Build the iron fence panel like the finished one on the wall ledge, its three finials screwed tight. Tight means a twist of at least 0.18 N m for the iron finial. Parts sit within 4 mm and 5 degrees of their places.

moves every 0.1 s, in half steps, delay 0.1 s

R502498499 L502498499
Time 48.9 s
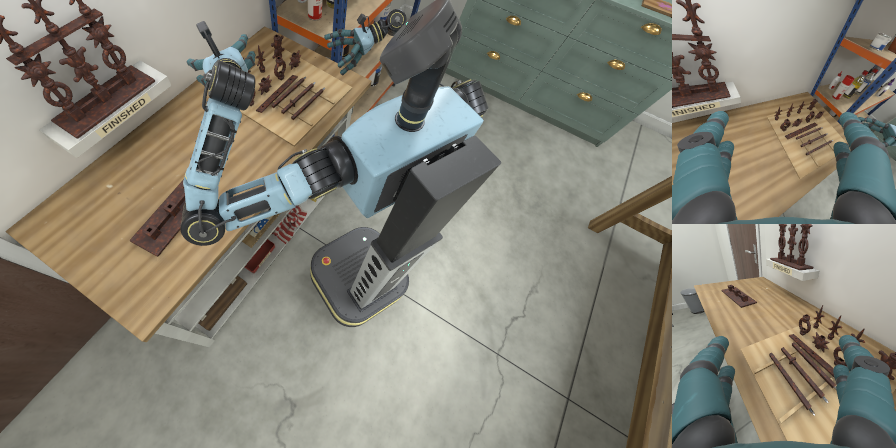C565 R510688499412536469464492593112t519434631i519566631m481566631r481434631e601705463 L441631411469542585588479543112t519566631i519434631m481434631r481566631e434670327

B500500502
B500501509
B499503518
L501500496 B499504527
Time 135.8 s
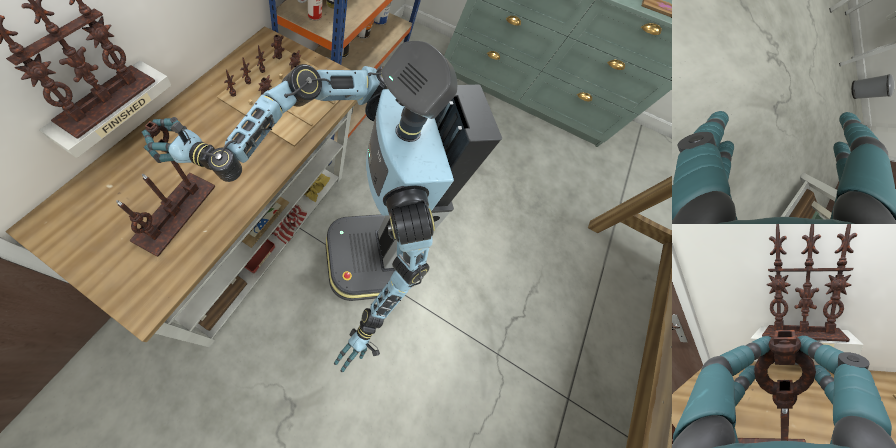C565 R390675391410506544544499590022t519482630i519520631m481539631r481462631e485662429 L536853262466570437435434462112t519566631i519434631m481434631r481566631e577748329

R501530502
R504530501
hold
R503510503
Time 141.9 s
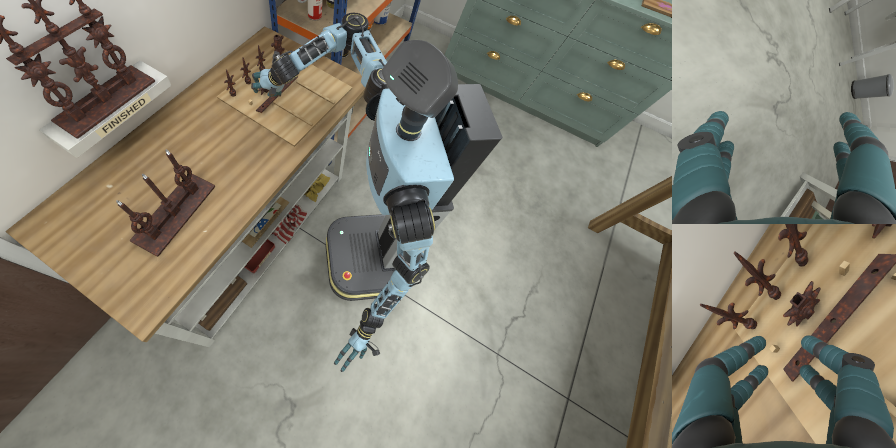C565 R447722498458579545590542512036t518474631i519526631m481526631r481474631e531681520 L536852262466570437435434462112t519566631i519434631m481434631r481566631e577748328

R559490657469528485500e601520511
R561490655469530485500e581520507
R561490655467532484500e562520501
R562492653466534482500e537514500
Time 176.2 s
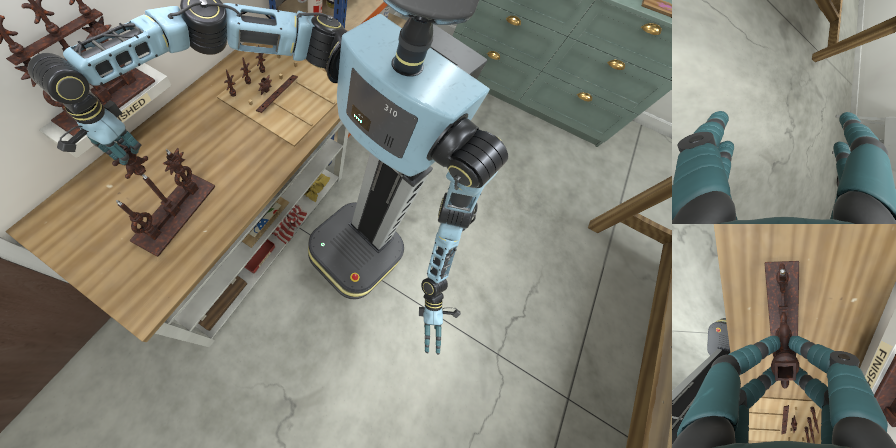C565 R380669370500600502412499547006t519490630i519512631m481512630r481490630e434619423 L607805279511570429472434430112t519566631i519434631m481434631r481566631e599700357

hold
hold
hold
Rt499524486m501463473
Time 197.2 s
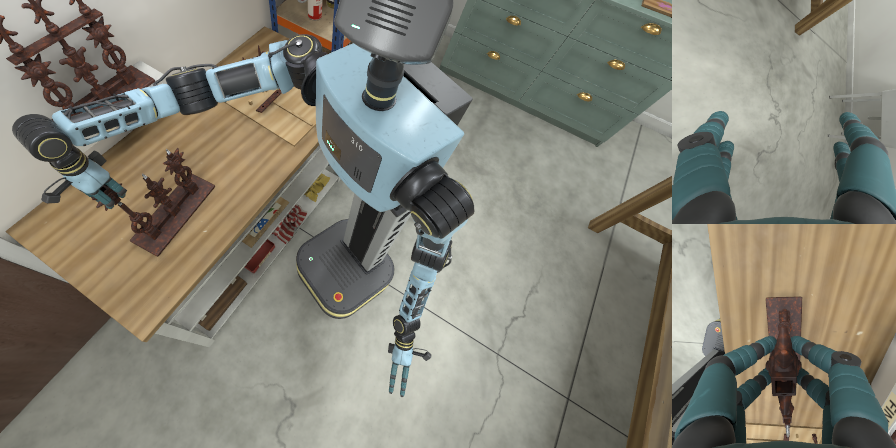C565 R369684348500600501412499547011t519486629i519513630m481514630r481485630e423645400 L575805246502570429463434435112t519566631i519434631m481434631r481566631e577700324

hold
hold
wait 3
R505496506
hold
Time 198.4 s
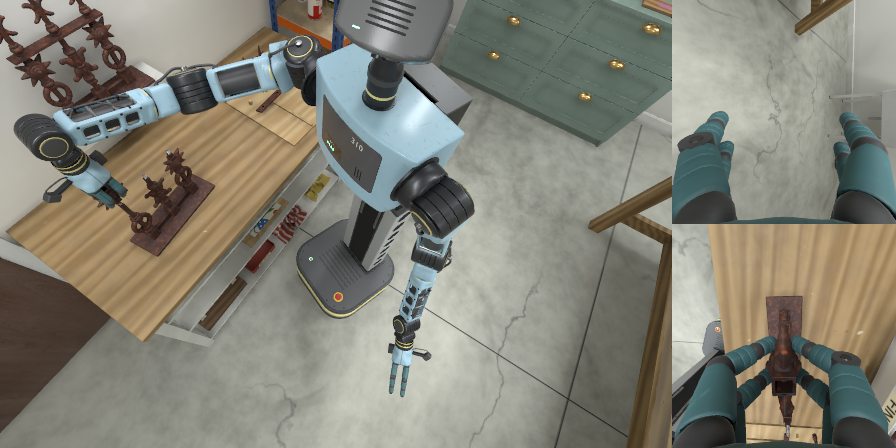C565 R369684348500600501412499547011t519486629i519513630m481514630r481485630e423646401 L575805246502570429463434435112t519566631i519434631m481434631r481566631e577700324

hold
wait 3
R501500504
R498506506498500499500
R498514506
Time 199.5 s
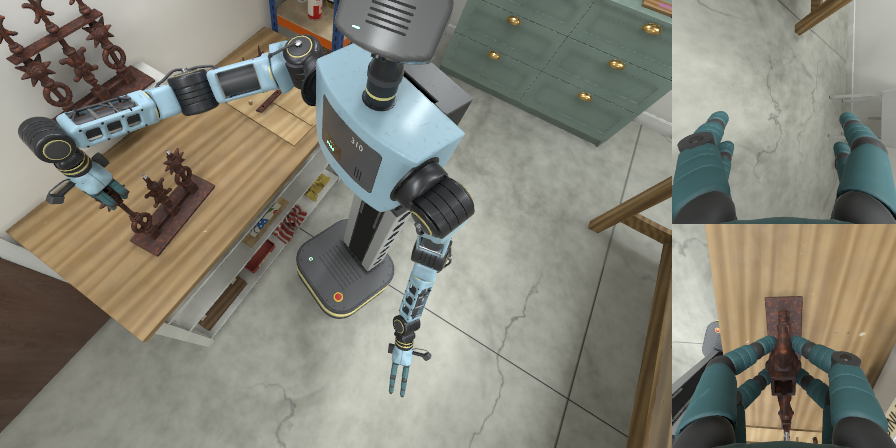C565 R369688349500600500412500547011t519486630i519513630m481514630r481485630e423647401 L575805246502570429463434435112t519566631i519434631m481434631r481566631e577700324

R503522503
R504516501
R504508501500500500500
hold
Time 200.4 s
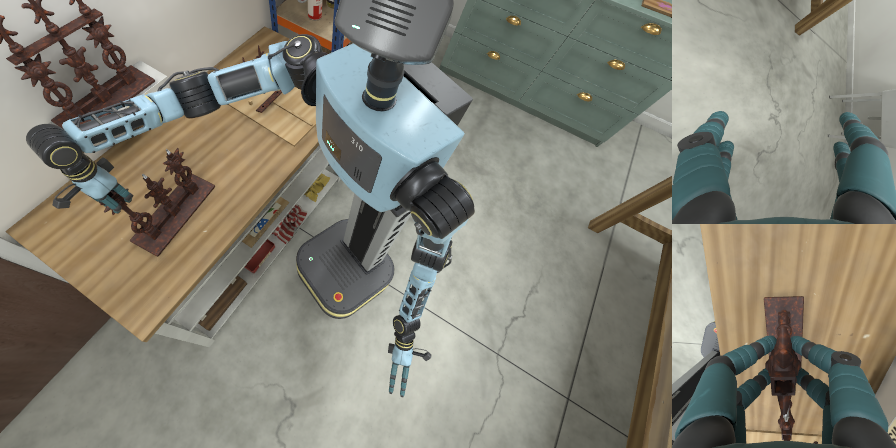C565 R369693349500600500412500547011t519486630i519513630m481514630r481485630e423649401 L575805246502570429463434435112t519566631i519434631m481434631r481566631e577700324

R501558502
R504556501
R504548501
R504540501
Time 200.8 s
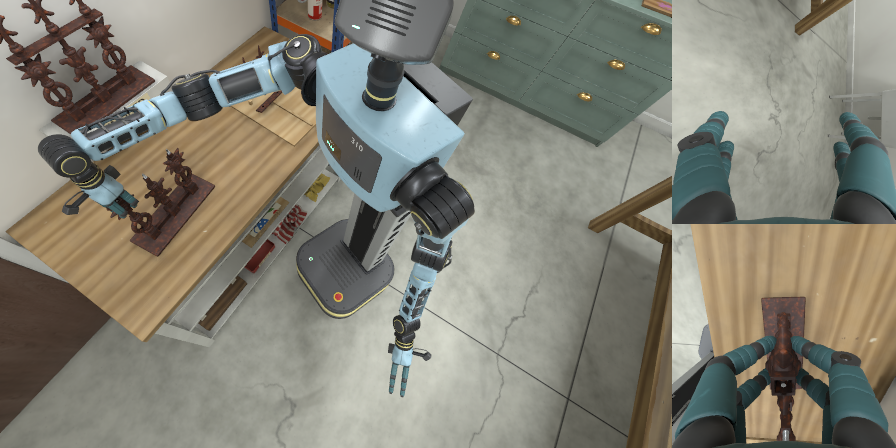C565 R369702349500600500412500547011t519486630i519513630m481514630r481485630e424652402 L575805246502570429463434435112t519566631i519434631m481434631r481566631e577700324

R504530501
R504520501
hold
hold
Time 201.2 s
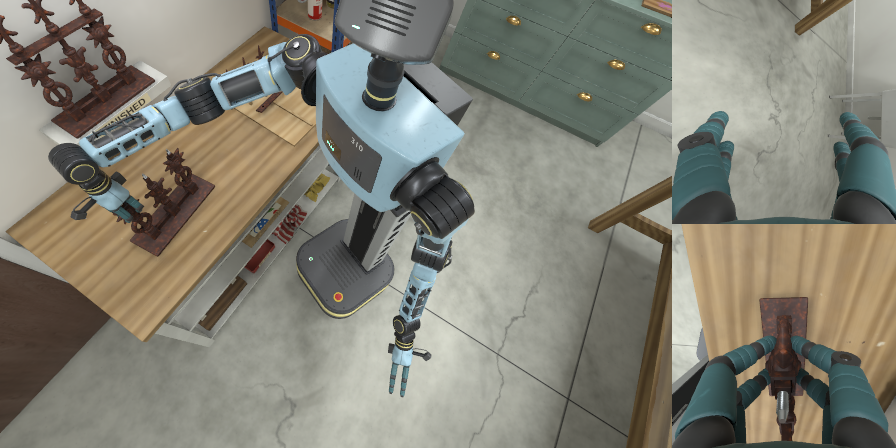C565 R369707349500600500412500547011t519486630i519513630m481514630r481485630e425654401 L575805246502570429463434435112t519566631i519434631m481434631r481566631e577700324

hold
hold
R501498502t499516493i501467480m501467478r501533482
Rt499503501i501484495m501483494r501518494
Rt499479506i500515505m500517506r500485505
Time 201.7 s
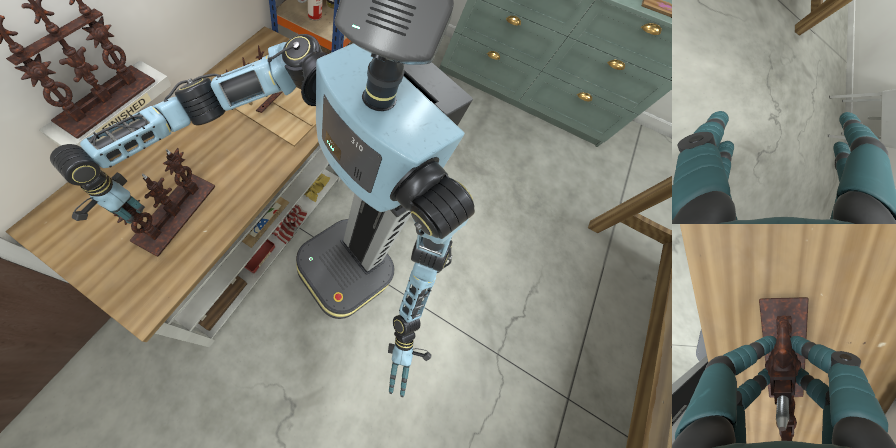C565 R369707349500600500412500547012t519484631i519513630m481514630r481484631e425654401 L575805246502570429463434435112t519566631i519434631m481434631r481566631e577700324

Rt499462504i500540504m500537505r500461503
Rt500456499i500550500m500549500r500458501
Rt500470496i500539497m500539496r500467497
Rt500484496i500523495m500523495r500479495
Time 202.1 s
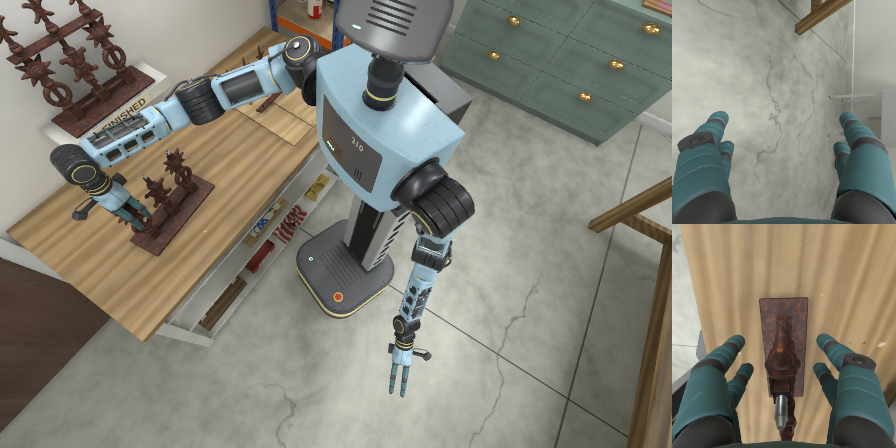C565 R369707349500600500412500547099t518441633i519556634m481556634r481446634e425654401 L575805246502570429463434435112t519566631i519434631m481434631r481566631e577700324

Rr500488497
hold
hold
R502478501i500501500
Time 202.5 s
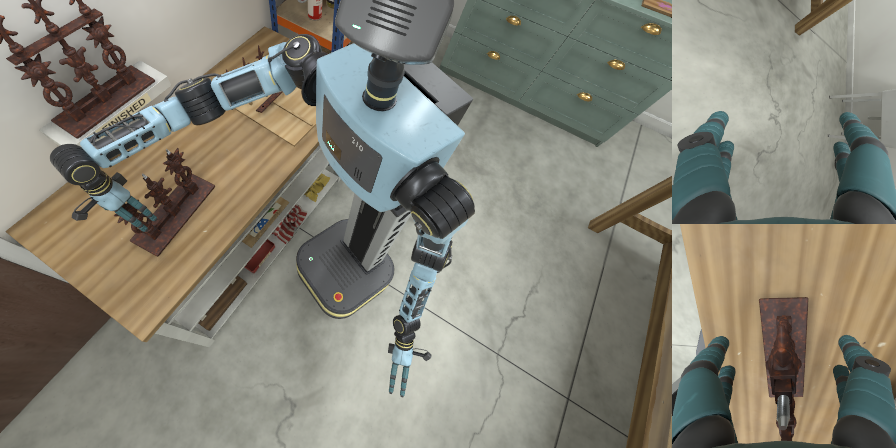C565 R369707349500600500412500547112t518434631i519566631m481565631r481434631e425654401 L575805246502570429463434435112t519566631i519434631m481434631r481566631e577700324

R502456501
R502432501
R504420501
R503412503
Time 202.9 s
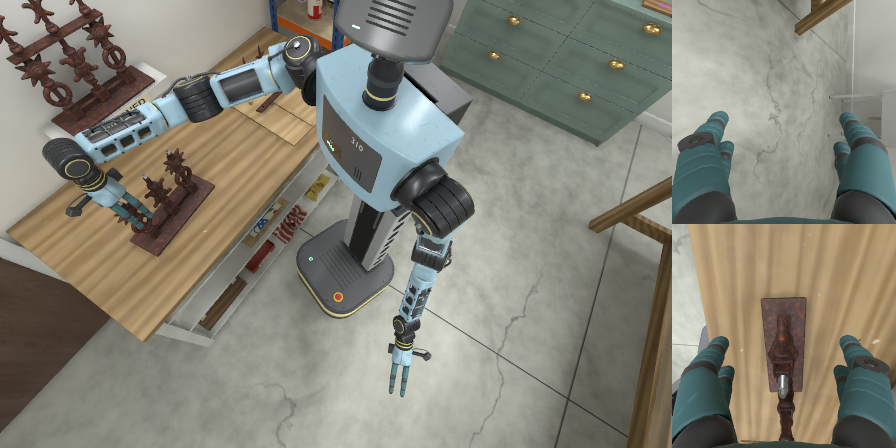C565 R369699349500600500412500547112t518434631i519566631m481566631r481434631e424651402 L575805246502570429463434435112t519566631i519434631m481434631r481566631e577700324

R503412503501498502500t500505500i500495500m500495500r500505500
R502422507507488510500
R504434516513476520500t500509500i500490500m500490500r500510500
R503444532518464530500t500511500i500489500m500488500r500511500
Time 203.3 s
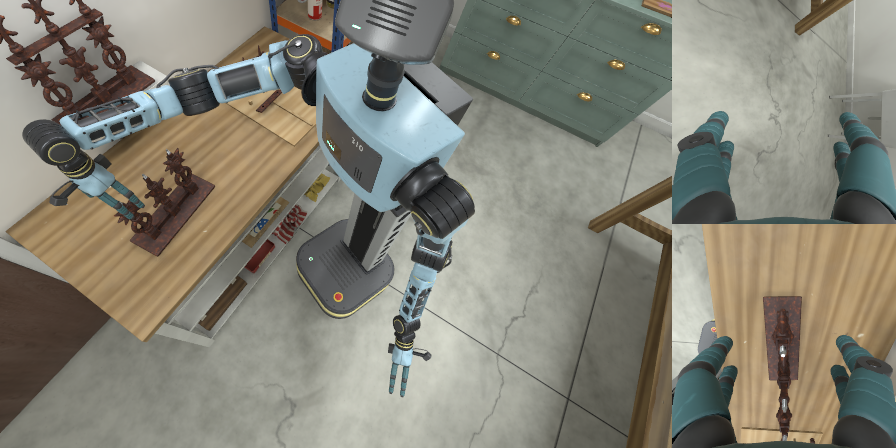C565 R369686350495600503409495542104t518441632i519560631m481560631r481440632e422647403 L575805246502570429463434435112t519566631i519434631m481434631r481566631e577700324

R504448549522456533500t500511500i500489500m500488500r500511500e489492568
R504454572525452534500t500510500i500489500m500489500r500510500
R507458592528450533500t500510494i500489496m500489493r500510497
R511464612531450530500t500510489i500489491m500488488r500510492
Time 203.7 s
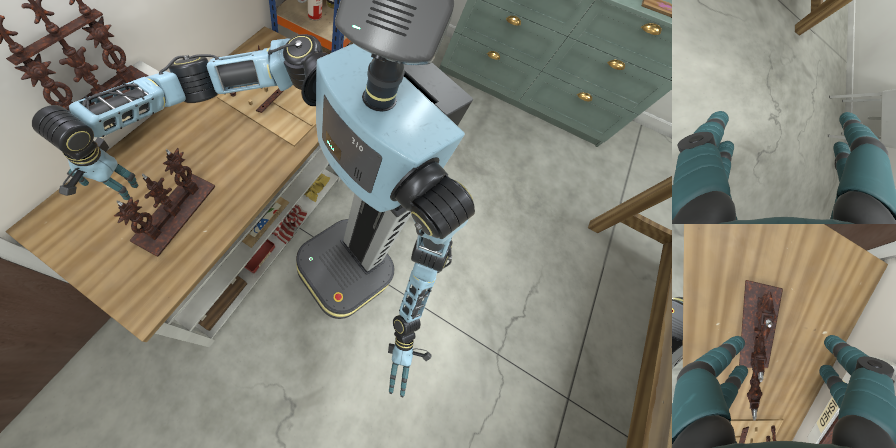C565 R368678359475596511405473517075t518455630i519547631m481545630r481453631e421647416 L575805246502570429463434435112t519566631i519434631m481434631r481566631e577700324

R513470627534448527500t500517483i500485485m500483483r500513486
R519476643537448523500t500514485i500485484m500486485r500516483
R524484653538450519500t500510490i500488487m500490490r500513486
R530492661537450515500t500503496i500495494m500496495r500505494
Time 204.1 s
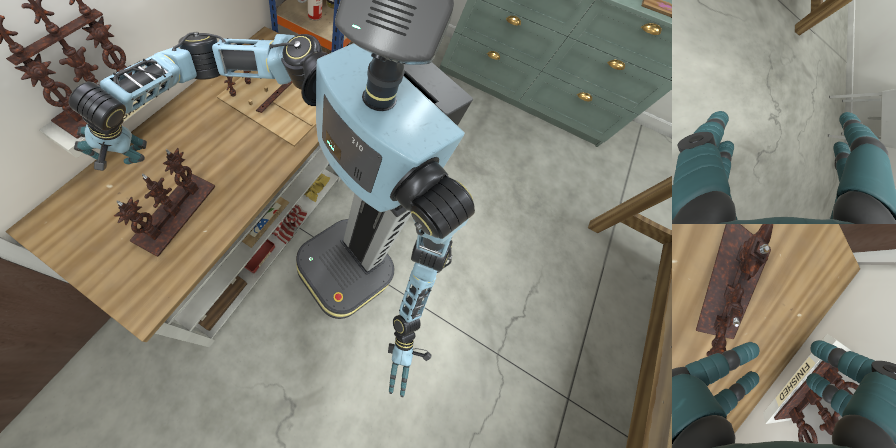C565 R370674380457588518410459484041t519472612i519529614m481528613r481470615e424645438 L575805246502570429463434435112t519566631i519434631m481434631r481566631e577700324

R534498662536452511500i500497496r500503496
R540504664536454506500t500501499i500498499m500498499r500502499
R545510661537456502500t500504498i500494498m500494498r500507497
R550516658535456500500t500501499i500499499m500498499r500502499
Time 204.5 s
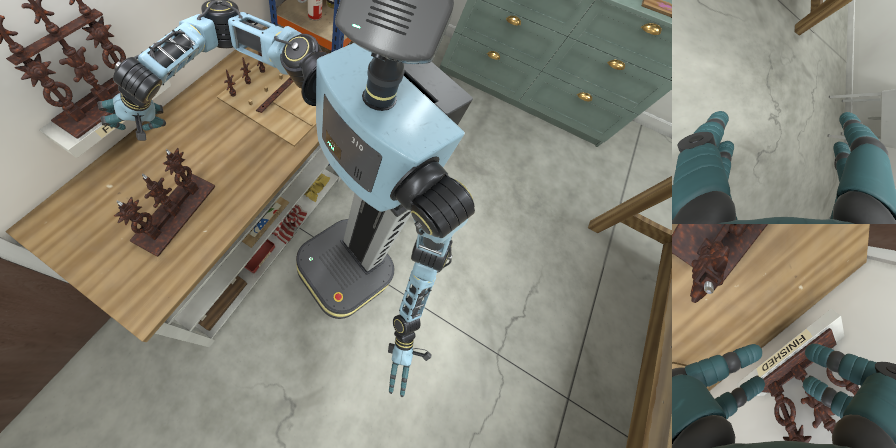C565 R375675406446581522421460454035t519475610i519525611m481525611r481474612e437637462 L575805246502570428463434435112t519566631i519434631m481434631r481566631e577700324

R555522655533458495500t500499500i500501499m500501500r500499499e639408611
R562528653531458492500t500498501e650410592
R567532651530460490500
R572536648529460487500i500501500
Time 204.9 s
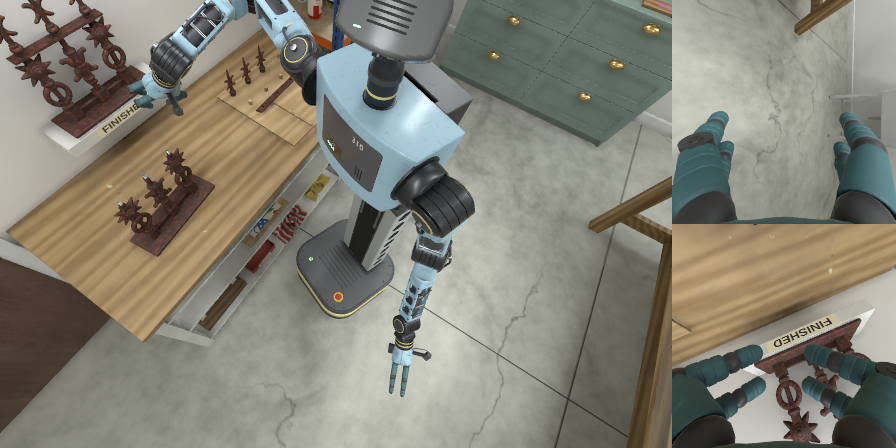C565 R384679430443578523434472430036t519474611i519526610m481526611r481474611e460623478 L575805246502570428463434435112t519566631i519434631m481434631r481566631e577700324

R571538637525462486500
R553528599518472489500
R531514557
hold
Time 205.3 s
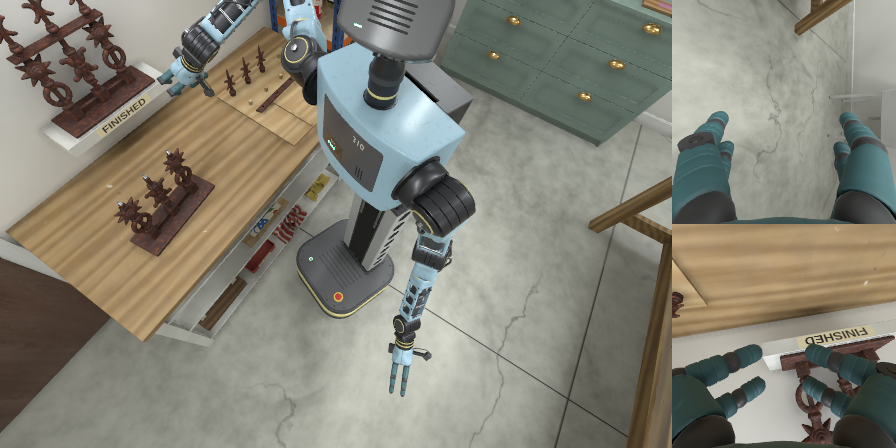C565 R393684447443579522446484417036t519474611i519526610m481526611r481474611e478613481 L575805246502570428463434435112t519566631i519434631m481434631r481566631e577700324

hold
hold
hold
hold
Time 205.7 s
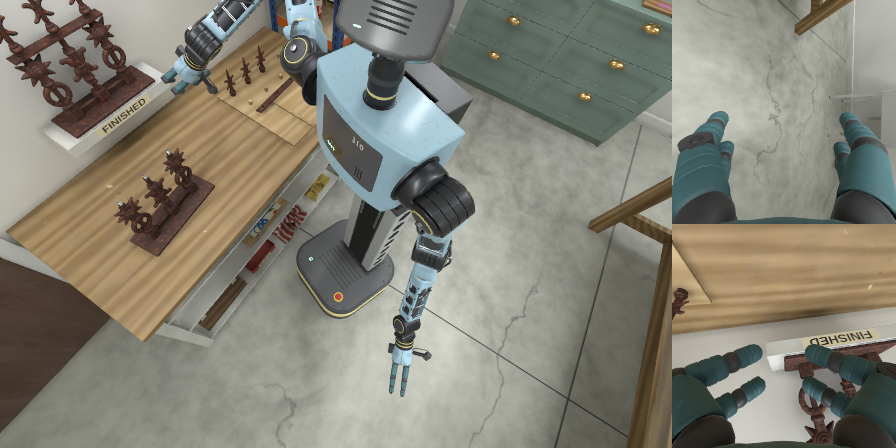C565 R393684448444580522446485417036t519474611i519526610m481526611r481474611e479613481 L575805246502570428463434435112t519566631i519434631m481434631r481566631e577700324

hold
R501500498
R499500496
hold
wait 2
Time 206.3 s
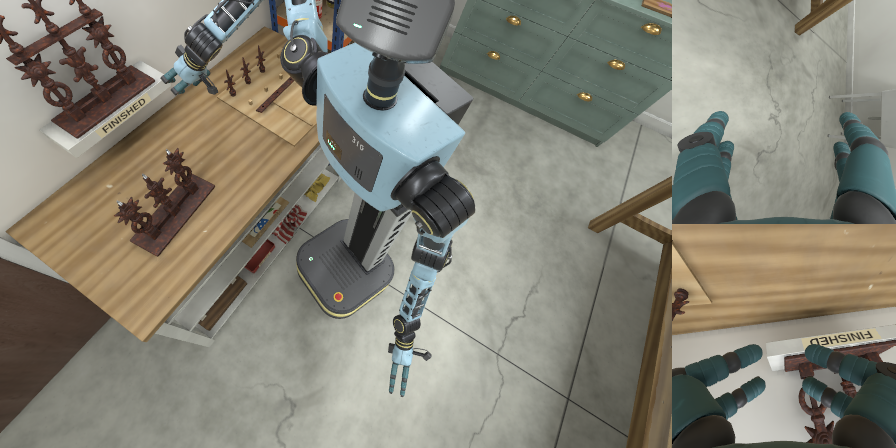C565 R393684448444580522446485417036t519474611i519526610m481526611r481474611e479613481 L575805246502570428463434435112t519566631i519434631m481434631r481566631e577700324

hold
R526516541508486494500
R549534581514472487500
R573548613518462480500e592448485
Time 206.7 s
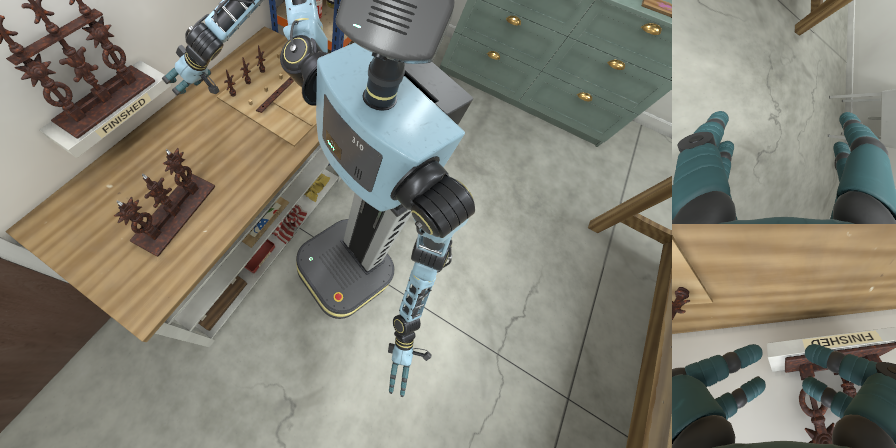C565 R395686453445580522451489414036t519474611i519526610m481526611r481474611e483611481 L575805246502570428463434435112t519566631i519434631m481434631r481566631e577700324

R585554623519458476500e584444476
R588556619518456474500e561442470
R588558613518456474500
R586560606517454471500
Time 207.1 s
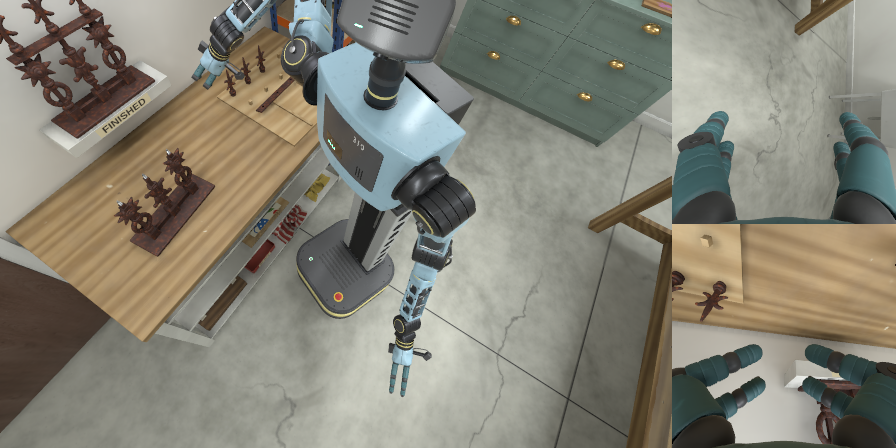C565 R409695471451585517472503404036t519474611i519526610m481526611r481474611e494602477 L575805246502570428463434435112t519566631i519434631m481434631r481566631e577701325

R586562598513454470500
R583560587511456470500e412430452
R576552582510458472500e445470480
R571550579510458474500e507524519
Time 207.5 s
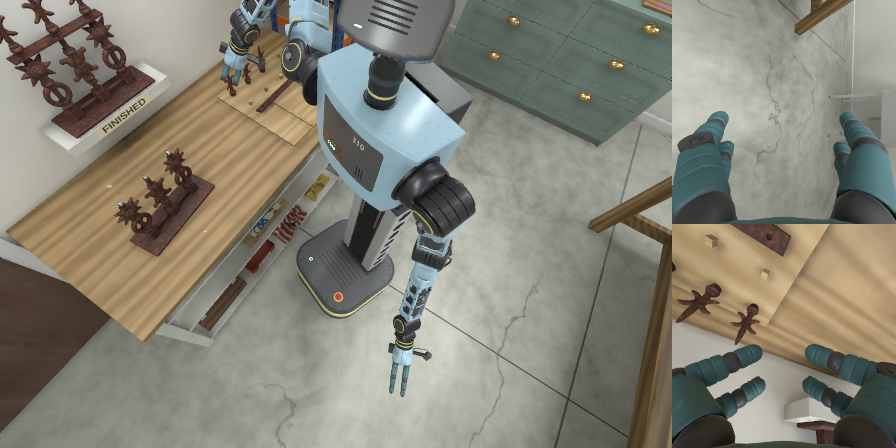C565 R422706486462592512497512401036t519474611i519526610m481526611r481474611e485592471 L575805246502570428463434435112t519566631i519434631m481434631r481566631e577700324

R574556576508454471500e564570546
R582564570504448466500e577590551
R584568562500444463500e554586543
R579568552497442462500e522572533
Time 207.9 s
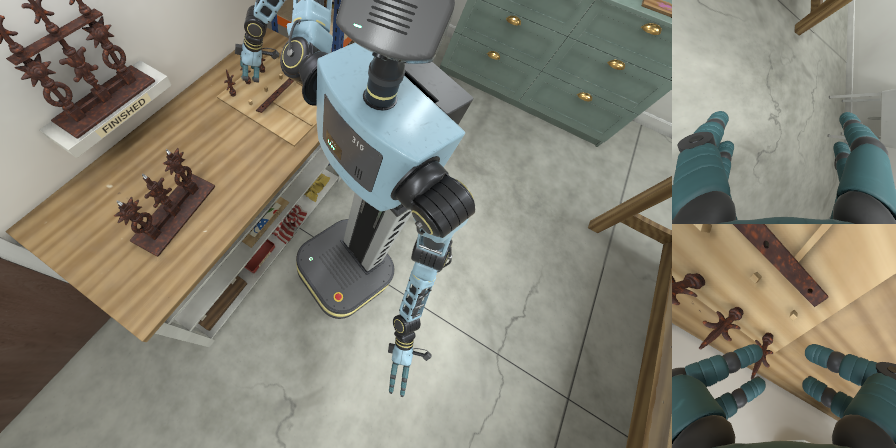C565 R435715498474596507525513404036t519474611i519526610m481526611r481474611e495604478 L575804247502570428463434435112t519566631i519434631m481434631r481566631e577701324

R571564543494440463500e502564528
R562560537492440462500
R555554533492440464500
R546548528489442466500
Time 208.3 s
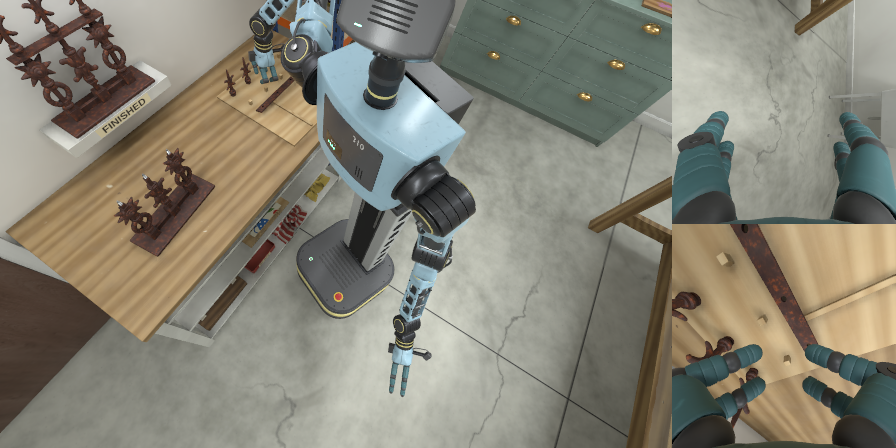C565 R446725505493600498555502417036t519474611i519526610m481526611r481474611e495614482 L575805247502570428463434435112t519566631i519434631m481434631r481566631e577700324

R538542521487442467500
R529536517484444468500
R518528509485450473500e468550509
R509524505487458480500e495566509
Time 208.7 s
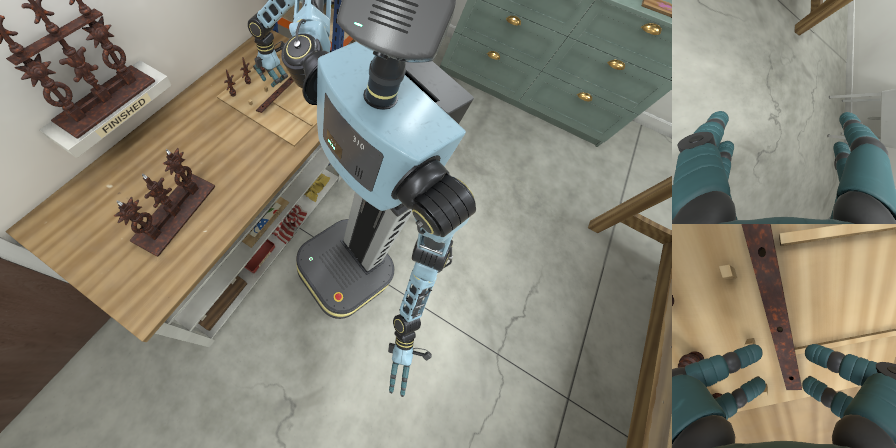C565 R451731508512599490577485438036t519474611i519526610m481526611r481474611e490623484 L575804246502570428463434435112t519566631i519434631m481434631r481566631e577700324

R506530502491472487500e506570508
R502532499496484493500e511564505
R502526499
hold
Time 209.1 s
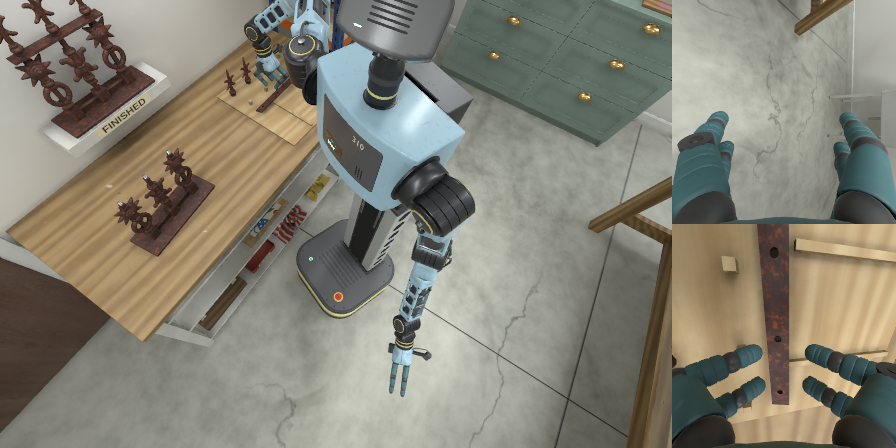C565 R452736508519597488583478448036t519474611i519526610m481526611r481474611e491632485 L575804247502570428463434435112t519566631i519434631m481434631r481566631e577700324

hold
hold
hold
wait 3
R503514497
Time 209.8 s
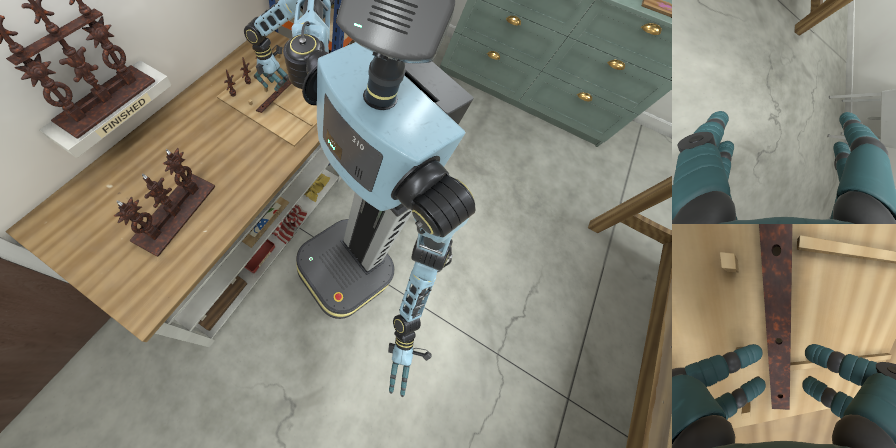C565 R452737508519597488583478448036t519474611i519526610m481526611r481474611e491633485 L575804247502570428463434435112t519566631i519434631m481434631r481566631e577700324

R504532495e500532500
R504544495e500548500
R501548496e505554497
R501540498500500500500e503552497
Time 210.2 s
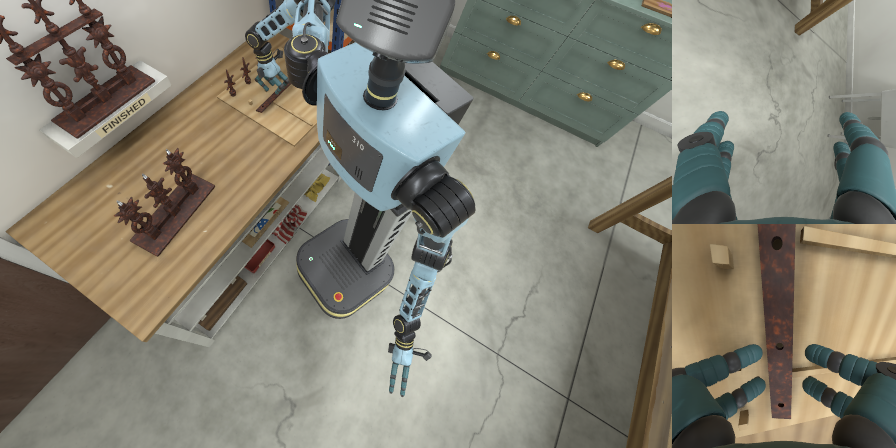C565 R452743508519597488583477449036t519474611i519526610m481526611r481474611e492639485 L575804246502570428463434435112t519566631i519434631m481434631r481566631e577700324

R501532498e510548495
R501520498e507532496
hold
hold
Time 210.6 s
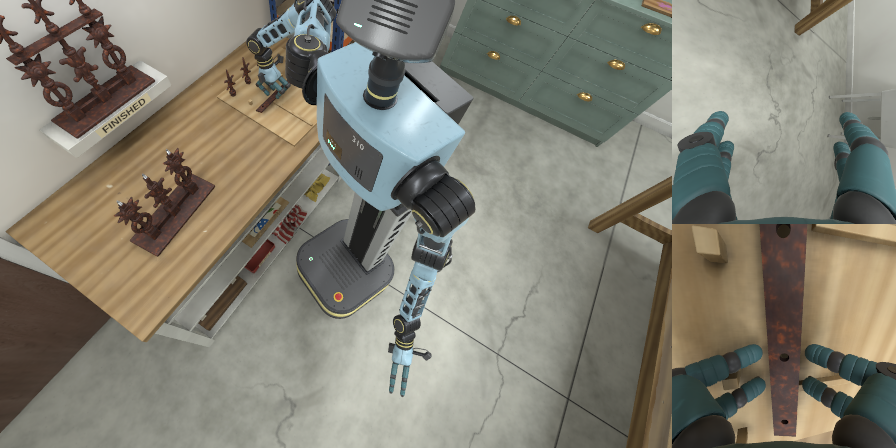C565 R452747508519597488583477449036t519474611i519526610m481526611r481474611e493645484 L575804246502570428463434435112t519566631i519434631m481434631r481566631e577701324

Rt500503499i500496499m500497499r500504499
hold
Rt500503499
Rt500506499i500494499m500498499r500505499
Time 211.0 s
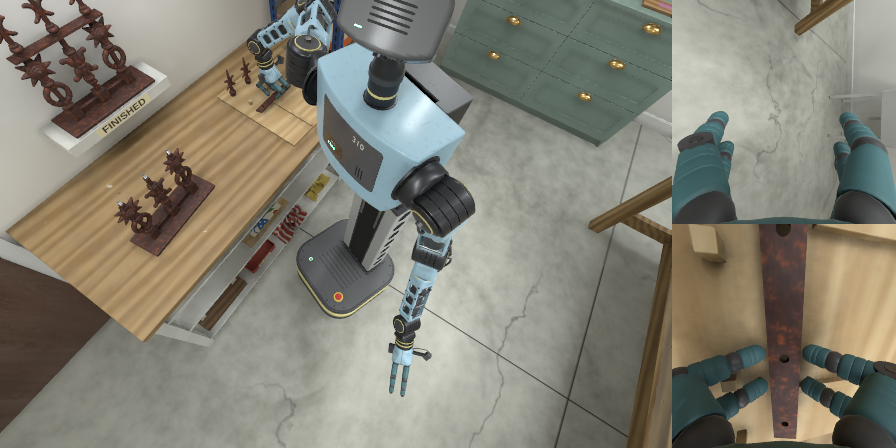C565 R453747508519597488583477448030t519477610i519523610m481524610r481477610e493645484 L575804247502570428463434435112t519566631i519434631m481434631r481566631e577701325

Rm500494499r500506499
Rt500505500i500495500
Ri500501500m500495500r500505500
Rt500502499i500496498m500496498r500504498
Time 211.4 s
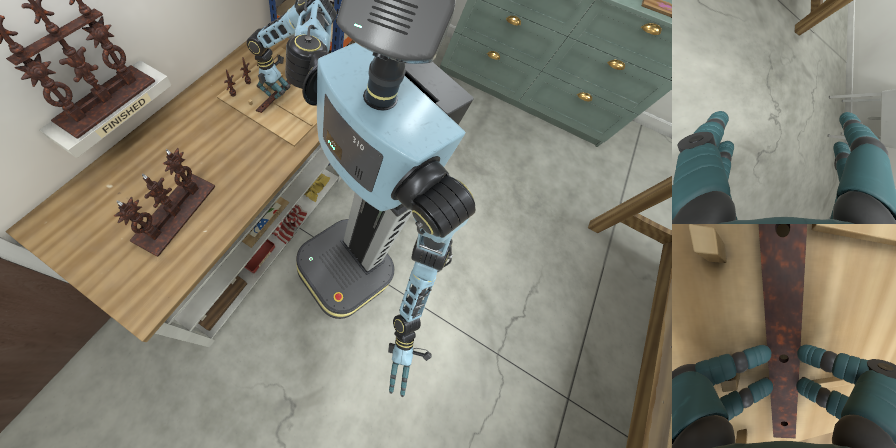C565 R453747508519597488583478448021t519482609i519519610m481519609r481482609e493645484 L575805246502570428463434435112t519566631i519434631m481434631r481566631e577701325

Rt500502498i500495497
hold
Rt500503498i500496498m500496498r500505497
Rt500504498i500495498r500506497
Rm500495498
Rt500505498i500494498r500507496
Rt500505497i500493497m500494497r500508495
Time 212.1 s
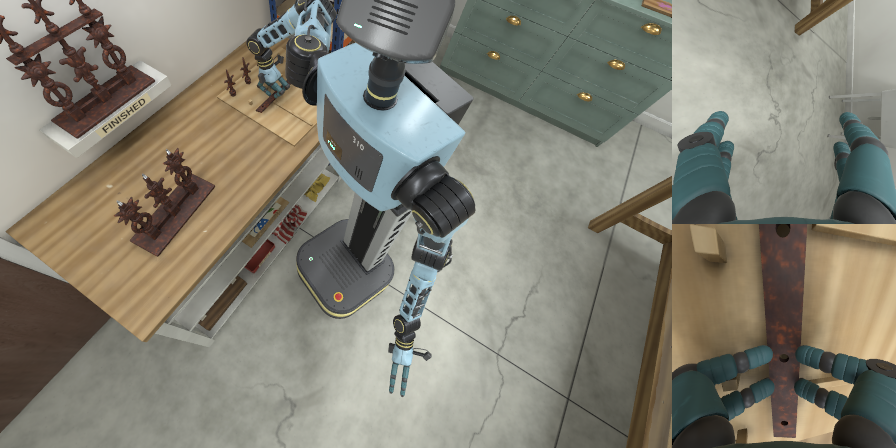C565 R452747508519597488583477448019t519483609i519518608m481518608r481483609e493645484 L575805246502570428463434435112t519566631i519434631m481434631r481566631e577701325

R501498498m500493497
R501482498t500506497i500492496m500492496r500509495
R501464498
R494450492503502505500t500506496i500490494m500491494r500510493
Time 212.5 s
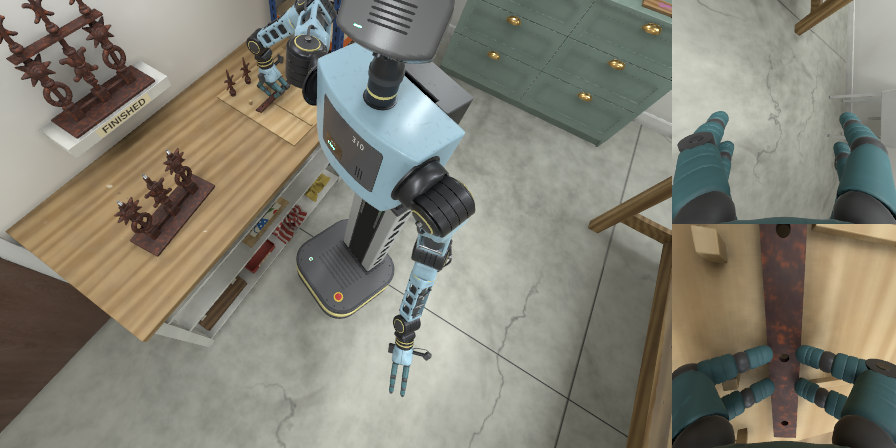C565 R453746508519597488583477448018t519483609i519518609m481518609r481483609e494644485 L575804247502570428463434435112t519566631i519434631m481434631r481566631e577701325

R484442483505502510500t500507495i500489493m500489493r500510493
R460440459508502517500
R431438436511500520500i500488492m500488492r500512492e504440501
R411438414510500522500e485440502
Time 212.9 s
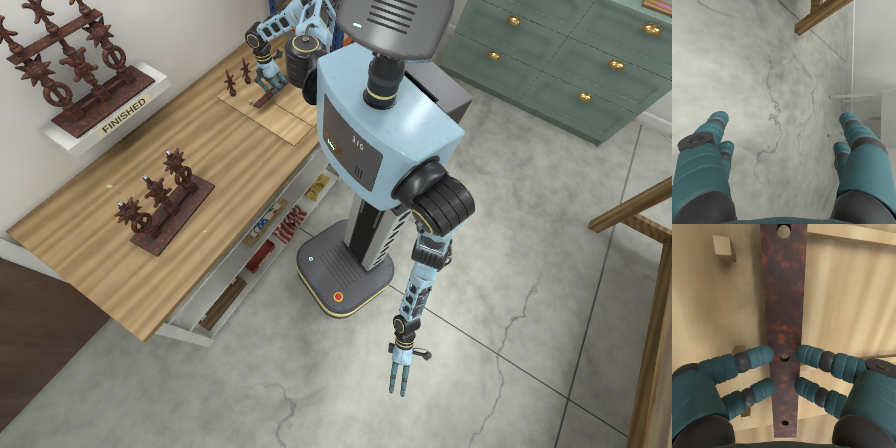C565 R449738505514599491583484447018t519483609i519518609m481518609r481483609e497636485 L575804247502570428463434435112t519566631i519434631m481434631r481566631e577701324

R400440400509500519500t500508494i500487491m500487491r500513491e470446502
R396440391508500517500e468464501
R397440387506500516500t500509494i500485490m500486490r500514490e460480501
R400440384506500514500e458486500
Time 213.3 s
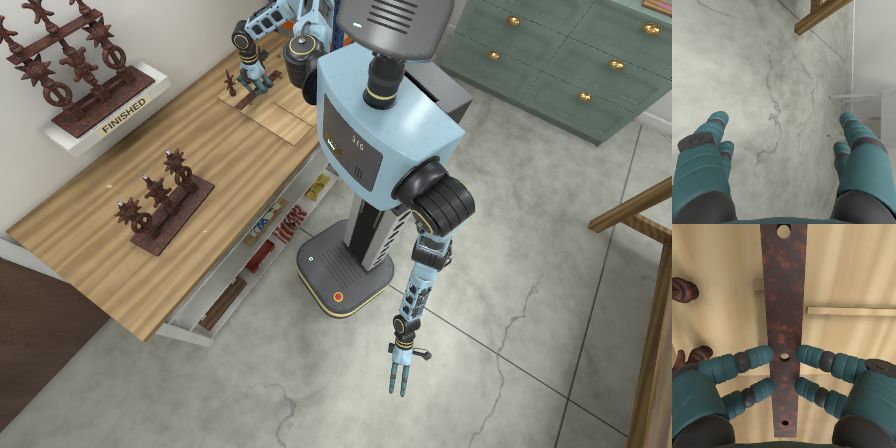C565 R433728490504600497584495447018t519483609i519518609m481518609r481483609e493629485 L575804246502570428463434435112t519566631i519434631m481434631r481566631e577700324

R403440382504500514500t500510493i500484489m500485489r500515489e450494500
R405440381505500512500e442500498
R408440378505500512500t500510492i500483488m500484488r500516488e432504497 Le501500498
R411440376505500510500t500511492i500483487m500483487r500516487e425508493
